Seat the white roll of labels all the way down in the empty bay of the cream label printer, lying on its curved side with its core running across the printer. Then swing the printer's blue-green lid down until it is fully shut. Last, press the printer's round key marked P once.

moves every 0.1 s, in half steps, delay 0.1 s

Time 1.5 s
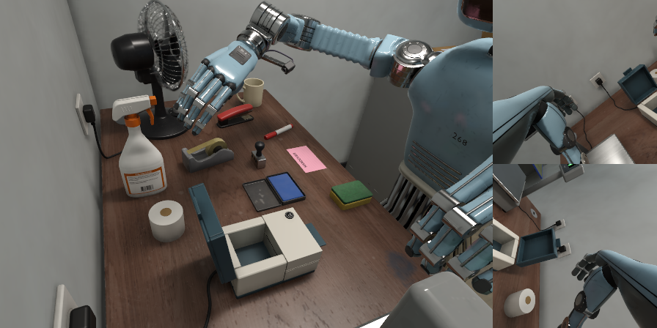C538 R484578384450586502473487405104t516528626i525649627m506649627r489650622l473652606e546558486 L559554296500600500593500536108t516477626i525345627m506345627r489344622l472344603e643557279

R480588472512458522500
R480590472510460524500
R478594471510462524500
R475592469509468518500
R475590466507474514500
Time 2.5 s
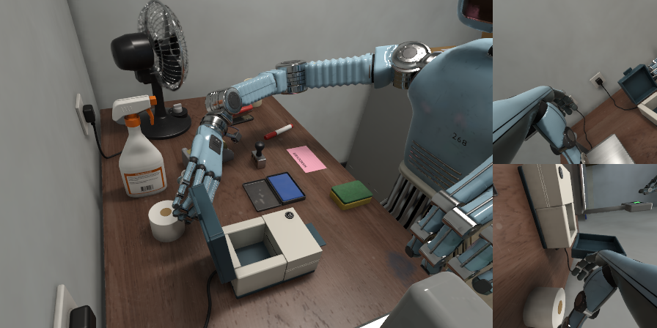C538 R473618369432571483524500403104t516528626i525649627m506649627r489650622l473652606e541586468 L559554295500600500593500536108t516477626i525345627m506345627r489344622l472344603e643557279

hold
hold
hold
R499498502
hold
hold
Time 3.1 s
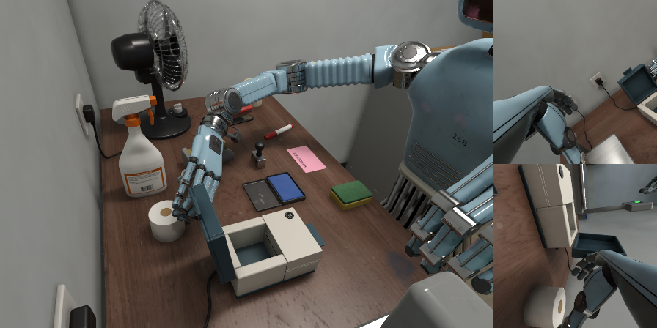C538 R473618369431571483523500403104t516528626i525649627m506649627r489650622l473652606e541586468 L559553295500600500593500536108t516477626i525345627m506345627r489344622l472344603e643557279

R500502500
R492514497
R482530495
R473546494
R468552493t500502501i500495500m500495500r500495500l500497500
R473546494t500504502l500496500e498516463
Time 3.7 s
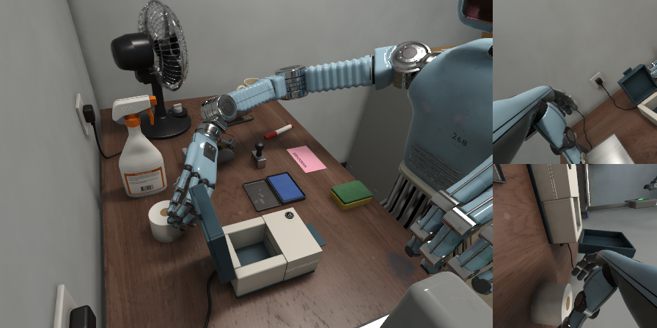C538 R469624368432571483524500403104t516528626i525649627m506649627r489650622l473652606e541590463 L559553295500600500593500536108t516477626i525345627m506345627r489344622l472344603e643557279

R479534496t500510500i500491500m500491500r500490500l499491499e499510473
R485520497t500513500i500488500m500488500r500488500l499489499
R491516499i500494501m500495500r500495500l500491499
R496506499i500495500m500495500r500496500
R499502502t500501498i500499500m500501500r500498500l500499500
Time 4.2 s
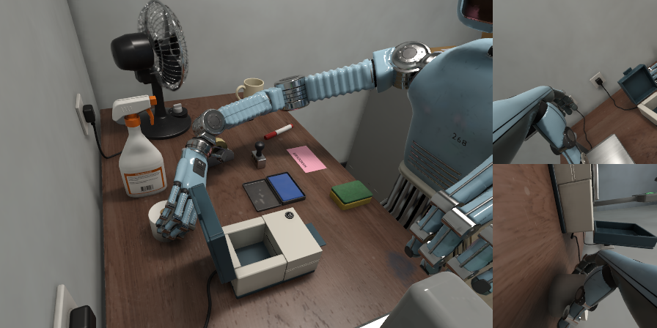C538 R464633366431571483524499403080t516539629i525636627m506636627r489636622l472638606e541593456 L559554295500600500593500536108t516477626i525345627m506345627r489344622l472344603e643557279

R500502500t500497501i500494500m500496500r500494500l500496500
Rt500503502i499489501m500494500r500498500
Rt500511503i499487501m500492500r500498500
Rm500495500r500497500
R499498502t500511500i500489501m500495500l500499500
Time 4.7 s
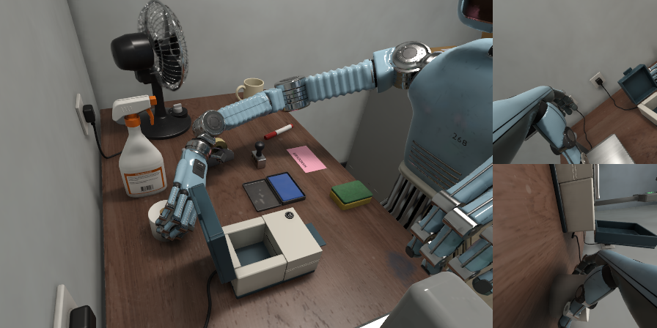C538 R463634366431571483523499403075t516542630i524633627m506634627r489633622l473633606e541594455 L559553295500600500593500536108t516477626i525345627m506345627r489344622l472344603e643557279

R502488504499504494500m500494500r500497500
R506476506496508485500r500497500
R508470506493512478500 L503498499
R512474508489516473500
R512478508488518471500
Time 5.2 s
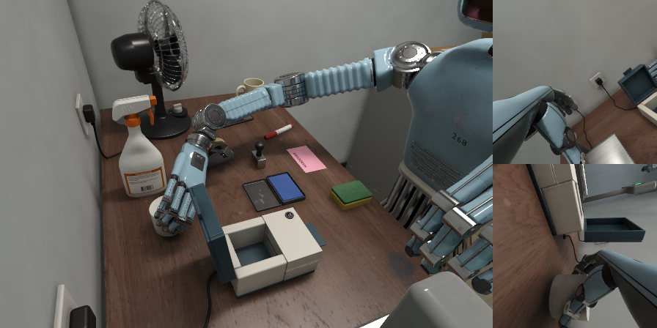C538 R465630368440578485516493401076t516541628i525633628m506634627r489632622l473632606e540591458 L559553295500600500593500536108t516477626i525345627m506345627r489344622l472344603e643557279

R511482509488518468500 L501500503
R511484509487518469500
R512486511488518471500
R512486511490518469500
R512486511488518468500
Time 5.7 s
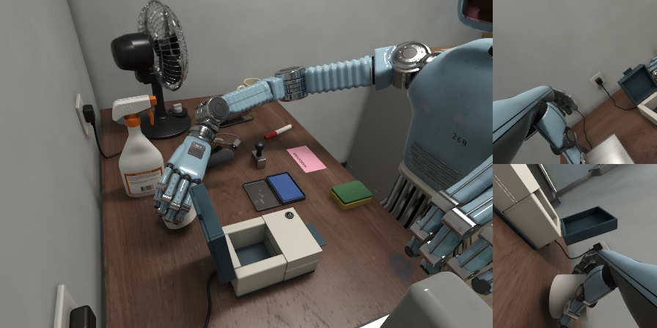C538 R469626371462591484494481402076t516541628i525633628m506634627r489632622l473632606e541589463 L559554295500600500593500536108t516477626i525345627m506345627r489344622l472344603e643557279

R514490512487518469500e503486524
R514492514488518471500e505486525
R514490514488518471500
R514492514490518469500
R514494514490518469500
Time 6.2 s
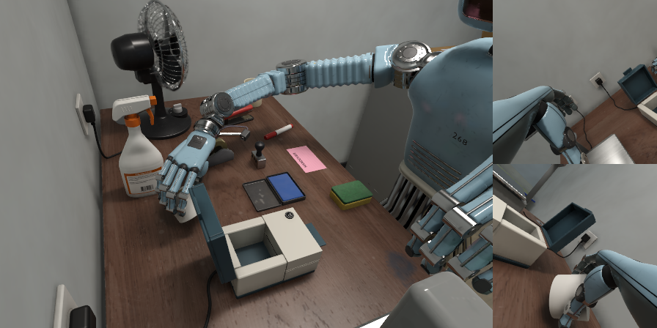C538 R474624374487597478470475408076t516541628i525632628m506634627r489632622l473632606e542586469 L559554295500600500593500536108t516477626i525345627m506345627r489344622l472344603e643557279

R516494513487518469500
R514496514487518469500
R514498514490518469500
R514498514490518469500
R514500514488518471500
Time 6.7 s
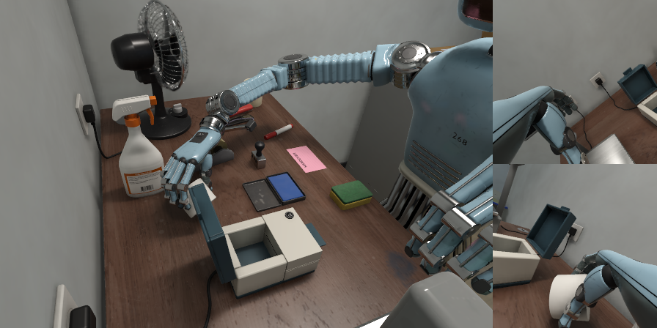C538 R479624377512594468447478418076t516541628i525632628m506634627r489632622l473632606e544584475 L559554295500600500593500536108t516477626i525345627m506345627r489344622l472344603e643557279

R514502514488516471500
R514504514488516468500
R514504514488518468500e507488522
R514506514490518469500
R513510516488518471500
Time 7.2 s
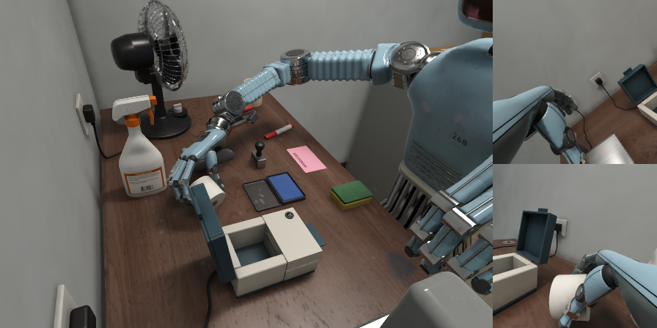C538 R484625380532583454429489431076t516541628i525632628m506634627r489632622l473632606e546583481 L559554295500600500593500536108t516477626i525345627m506345627r489344622l472344603e643557279

R516514516488518471500
R517520514491514477500
R515526510496508485500t501508501i499492500m500496500r500498500
R508522506498504492500t500503500i500497500m500499500r500499500
R503514502t500499501i500501500m500501500r500501500l500501500
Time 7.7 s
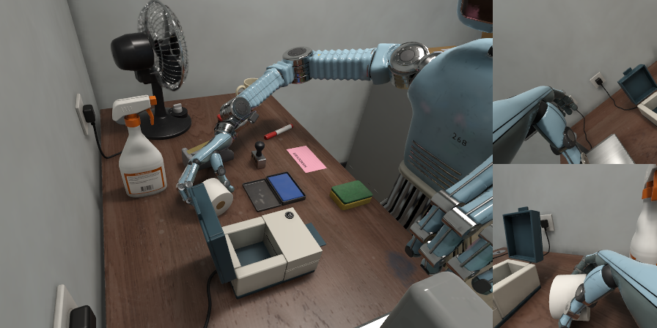C538 R488630383541571443419500441077t516541628i525633628m506634627r489632622l473632606e548583486 L559554295500600500593500536108t516477626i525345627m506345627r489344622l472344603e643557279

R502504501t500498501i500503500m500503500r500503500l500504500
Rt500497500i500505500m500505500r500505500l500505500
R502500501t500488498i500515500m500513500r500516500l500518500
Rt500487498i500513500r500514500l499519498
Rt500489498i500507499l500509499
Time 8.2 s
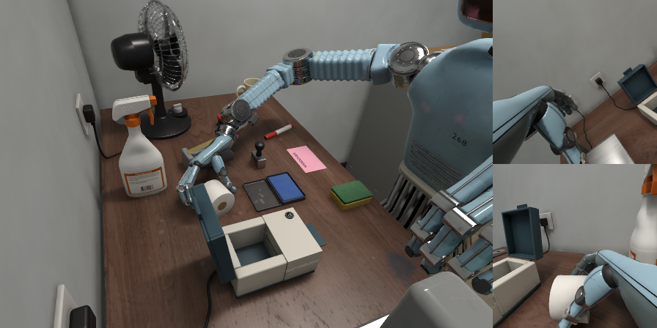C538 R488631383542571443419500441097t516532628i525645628m506645628r488645623l472649606e549584486 L559554295500600500593500536108t516477626i525345627m506345627r489344622l472344603e643557279

Rt501498499
R500496500t501503499
R500482500499498502500
R500468500501494506500t500501499
R503460499503484517500
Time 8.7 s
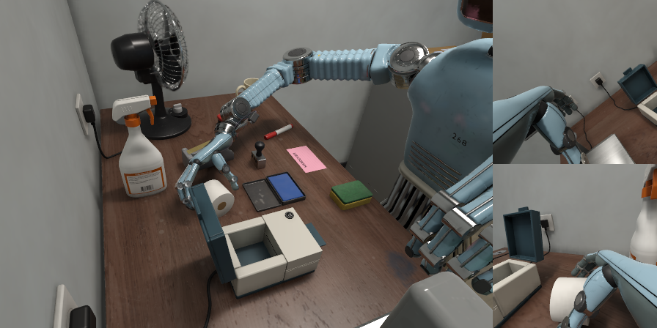C538 R488628383542571443420499440102t516530626i525648627m506648627r488649622l472652606e549583486 L559554295500600500593500536108t516477626i525345627m506345627r489344622l472344603e643557279

R503458495504472529500
R503468495505464535500
R502476497505462535500e493516481
R505482496505462535500e491512477
R505482496504464537500e490510476
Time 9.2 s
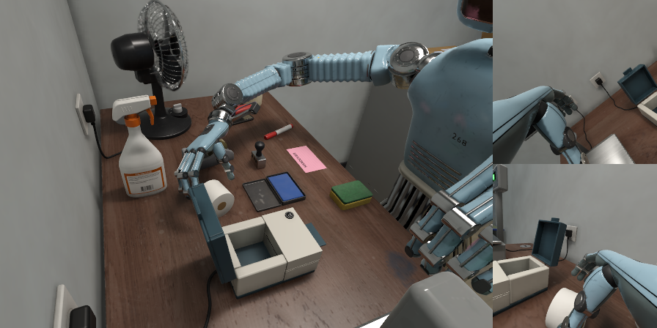C538 R488620383533585458443483420103t516529626i525648627m506648627r488649622l472652606e548585484 L559554296500600500593500536108t516477626i525345627m506345627r489344622l472344603e643557279

R505486496505464535500
R505488496507464536500
R504488498506464538500
R506490499507462536500
R505492496505462535500
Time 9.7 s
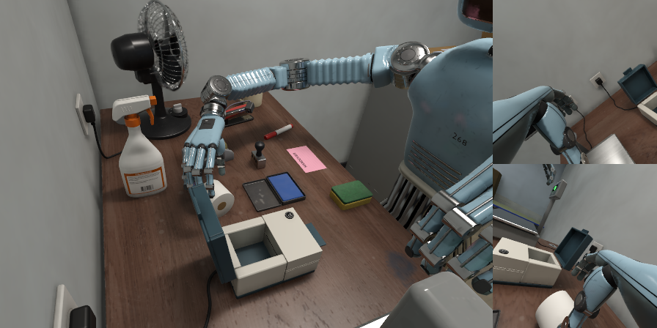C538 R489617383514595472483474405103t516529626i525648627m506648627r488649622l472652606e545587477 L559554296500600500593500536108t516477626i525345627m506345627r489344622l472344603e643557279

R505494496505464535500
R506494499507464536500
R507494500507464536500
R506496499507464536500
R506496499507464536500e488480478
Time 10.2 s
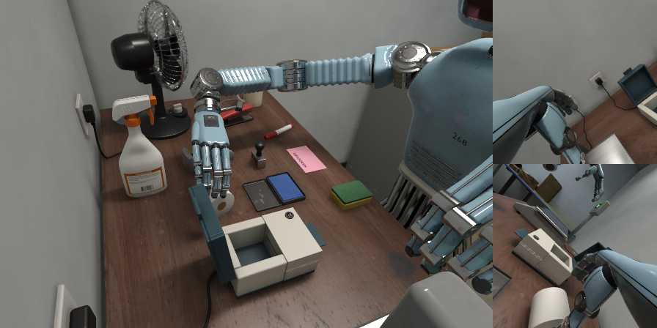C538 R489616382489597478526481405103t516529626i525648627m506648627r488649622l472652606e541585469 L559554295500600500593500536108t516477626i525345627m506345627r489344622l472344603e643557279

R507498500505464535500
R507498500505466532500
R504500501507472526500
R502500501504480519500
R502500501502490511500
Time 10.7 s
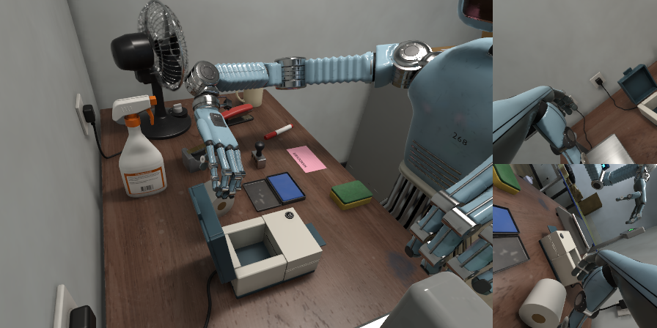C538 R489615382468591476557498418103t516529626i525648627m506648627r488649622l472652606e539581464 L559554295500600500593500536108t516477626i525345627m506345627r489344622l472344603e643557279

hold
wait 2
Ri499501501m500499500
Rt500499500i497503501m499485501r500490502l500498502
Rt500496500i495505500m499451491r499462500l501478510
Rt500495500i493505500m500433471r500430479l506434506
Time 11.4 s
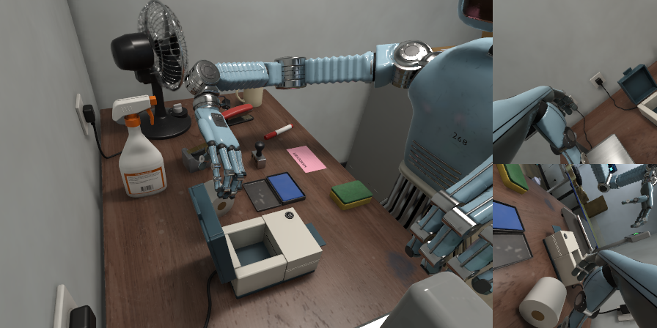C538 R489615382466591475559500419101t516529626i524650628m506644628r489647623l472651606e539581463 L559554295500600500593500536108t516477626i525345627m506345627r489344622l472344603e643557279

Rt500495500i494504500m502444457r502431455l508416472
Rm502472467r502459458l505441447
Rr501486473l502478459
Rm500497494r501497490l501498481
Rr501499494l501500497
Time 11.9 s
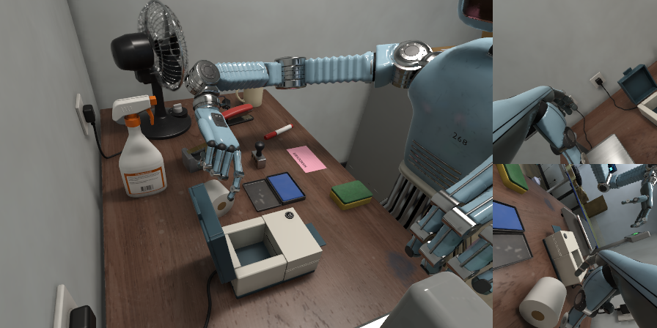C538 R489615382466591475559500419074t516523627i516655628m507570584r490564577l479560570e539581463 L559554295500600500593500536108t516477626i525345627m506345627r489344622l472344603e643557279

Rl501500497
Rl501500498
R500506500t500507501i500488500l501500497
R501520503500498500500t500509502
R501530503500496500500t500510500i500489500
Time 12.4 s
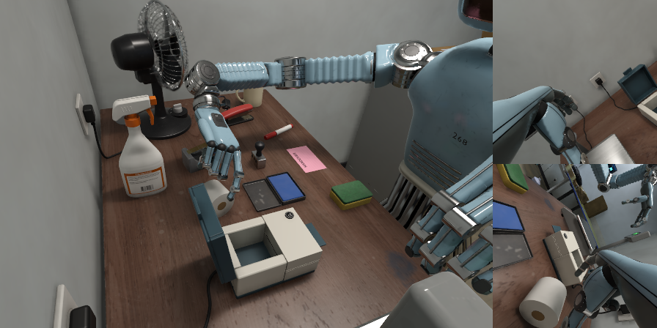C538 R489616382466591475559500419069t516525627i516652628m507569581r491563571l479560564e539581463 L559554295500600500593500536108t516477626i525345627m506345627r489344622l472344603e643557279

R501530503t500512500
R501524503t500511500i500489500
R501518503t500507500
R500512500t500505498i500496499
Rt500504499i500499500
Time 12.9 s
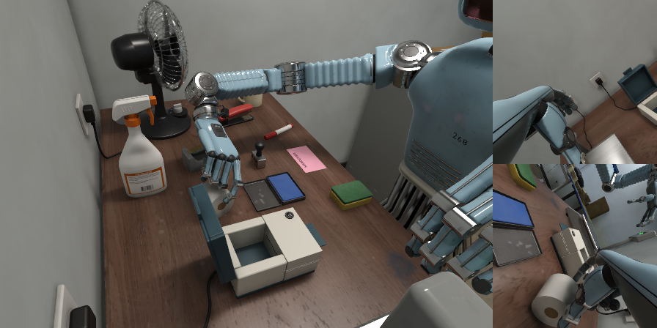C538 R489623383466591475560500420045t516540629i516634628m507569581r491563571l480560563e539585462 L559554296500600500593500536108t516477626i525345627m506345627r489344622l472344603e643557279

Rt500504500i500499500
Rt500501500i500496500m500500499r499500499l500500499
Rt500504500i500496500m500500501r499500500l501500500
Rt500504500i500495500m500500501l501500500
Rt500505500i500495500r500500501
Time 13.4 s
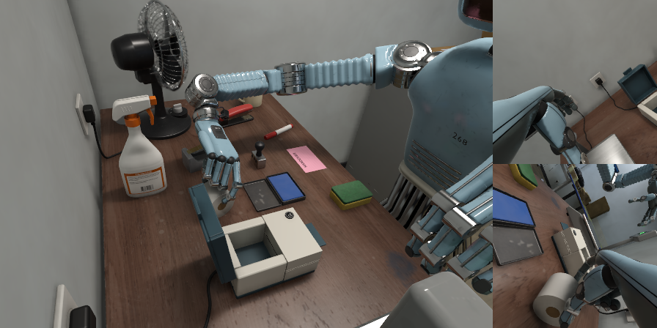C538 R489624383466591475560500420039t516544628i516630627m507569581r490563571l479560563e539585462 L559554295500600500593500536108t516477626i525345627m506345627r489344622l472344603e643557279

Rt500499500i500495500
Rt499500500i500499500
Rt500506500i501493500m500499498r500500499l501500498
Rt500514500i501485499m500499496r500500496l501500496
Rt500518500i502479498
Rm501499496r500500496l501500496
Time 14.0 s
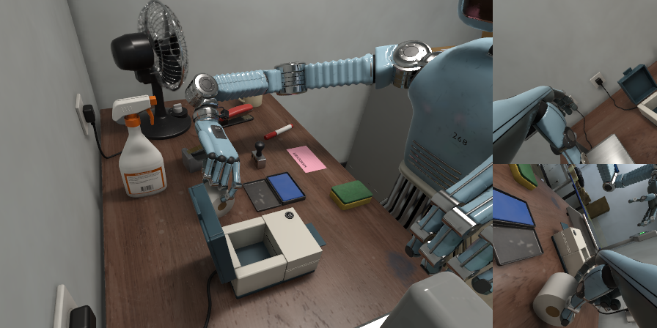C538 R489624383466591475560500420032t517549628i516625627m507569581r491563570l479560561e539585462 L559554296500600500593500536108t516477626i525345627m506345627r489344622l472344603e643557279

Rt500517500i502477498m501499496r500500496l501500497
Rl501500497
Rm500499496r499500496l501500497
R500498500r499500496l500500497
R501484498
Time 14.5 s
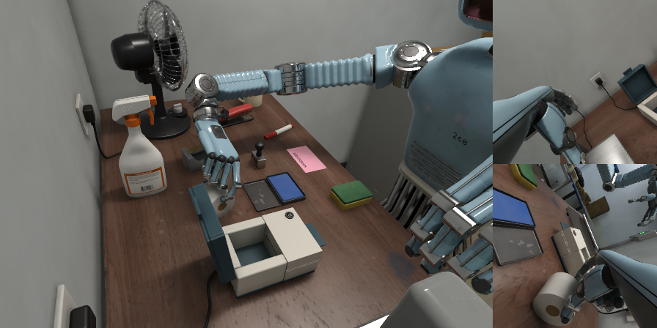C538 R489624383466591475560500420030t517551628i516625627m507569579r491562564l479561556e539585462 L559554296500600500593500536108t516477626i525345627m506345627r489344622l472344603e643557279

R503464495m501499496r500501497l500501497
R510440485500504500500e497472512
R519428472500508500500t500517498i502482497m501499496r500501498l500501498e496468514
R527430456498512499500t500522494i502482496m500499496r499502498l500501498e498474511
R532440445498514499500t498503500i498501503m500499500r499501502l501500501e497478505
